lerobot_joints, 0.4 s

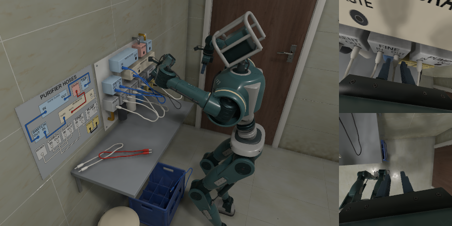R joints 144 92 -116 135 103 -103 37, 300 -344 1052, 17 1 -99, 14 -99 1, 28. L joints 108 0 -102 78 69 -74 83, 578 -80 1048, 66 -2 -75, -2 -100 1, 28. Torso joints 371. Base. Camera -67 1208 1763, 30 -77 -56, -93 -37 1
{"right_j1.pos": 143.9, "right_j2.pos": 91.8, "right_j3.pos": -116.1, "right_j4.pos": 135.5, "right_j5.pos": 102.6, "right_j6.pos": -102.9, "right_j7.pos": 37.4, "right_grip.pos": 25, "left_j1.pos": 107.6, "left_j2.pos": -0.3, "left_j3.pos": -101.6, "left_j4.pos": 78.0, "left_j5.pos": 68.7, "left_j6.pos": -73.8, "left_j7.pos": 83.1, "left_grip.pos": 25, "t1.pos": 370.8, "forward.pos": 0.0, "left.pos": 0.0, "turn_left.pos": 0.0}

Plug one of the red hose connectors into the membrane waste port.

{"right_j1.pos": 143.8, "right_j2.pos": 91.9, "right_j3.pos": -116.2, "right_j4.pos": 135.6, "right_j5.pos": 102.5, "right_j6.pos": -102.8, "right_j7.pos": 37.5, "right_grip.pos": 25, "left_j1.pos": 112.7, "left_j2.pos": 3.7, "left_j3.pos": -96.6, "left_j4.pos": 86.1, "left_j5.pos": 74.5, "left_j6.pos": -80.1, "left_j7.pos": 83.6, "left_grip.pos": 25, "t1.pos": 371.8, "forward.pos": 0.2, "left.pos": -0.1, "turn_left.pos": 0.0}
